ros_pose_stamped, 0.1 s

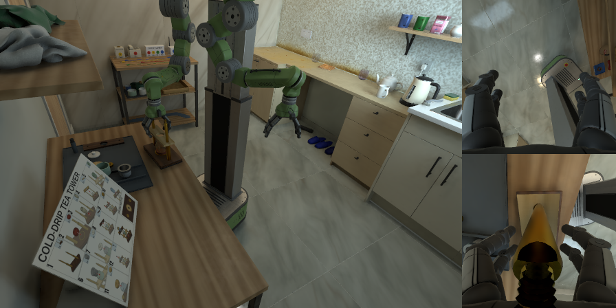R 332 -82 133, 1 -1 -100, -98 21 -1, 74, tips 18 -45 146, 18 45 147, -18 45 146, -18 -45 147. L 53 464 237, 0 0 -100, 67 -74 0, 126, tips 18 74 147, 18 -74 147, -18 -74 147, -18 74 147. Base. Camera 986 881 791, -66 -49 -57, -63 77 7
right_pose: {position: {x: 0.3324, y: -0.0818, z: 0.1334}, orientation: {x: -0.627, y: 0.779, z: -0.004, w: 0.001}}
right_gripper: {position: 0.0736}
right_thumb: {thumb_x: 0.0184, thumb_y: -0.0450, thumb_z: 0.1462}
right_index: {index_x: 0.0184, index_y: 0.0447, index_z: 0.1465}
right_middle: {middle_x: -0.0184, middle_y: 0.0451, middle_z: 0.1464}
right_ring: {ring_x: -0.0184, ring_y: -0.0448, ring_z: 0.1467}
left_pose: {position: {x: 0.0527, y: 0.4638, z: 0.2368}, orientation: {x: 0.933, y: 0.361, z: -0.001, w: 0.001}}
left_gripper: {position: 0.1261}
left_thumb: {thumb_x: 0.0184, thumb_y: 0.0740, thumb_z: 0.1466}
left_index: {index_x: 0.0184, index_y: -0.0741, index_z: 0.1465}
left_middle: {middle_x: -0.0184, middle_y: -0.0741, middle_z: 0.1465}
left_ring: {ring_x: -0.0184, ring_y: 0.0741, ring_z: 0.1465}
base: {forward: 0.0000, left: 0.0000, turn_left: 0.000}

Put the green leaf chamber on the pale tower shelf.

right_pose: {position: {x: 0.3319, y: -0.0818, z: 0.1411}, orientation: {x: -0.627, y: 0.779, z: -0.004, w: 0.001}}
right_gripper: {position: 0.0738}
right_thumb: {thumb_x: 0.0184, thumb_y: -0.0452, thumb_z: 0.1462}
right_index: {index_x: 0.0184, index_y: 0.0454, index_z: 0.1465}
right_middle: {middle_x: -0.0184, middle_y: 0.0459, middle_z: 0.1464}
right_ring: {ring_x: -0.0184, ring_y: -0.0454, ring_z: 0.1467}
left_pose: {position: {x: 0.0528, y: 0.4638, z: 0.2368}, orientation: {x: 0.933, y: 0.361, z: -0.001, w: 0.001}}
base: {forward: 0.0002, left: 0.0002, turn_left: 0.000}
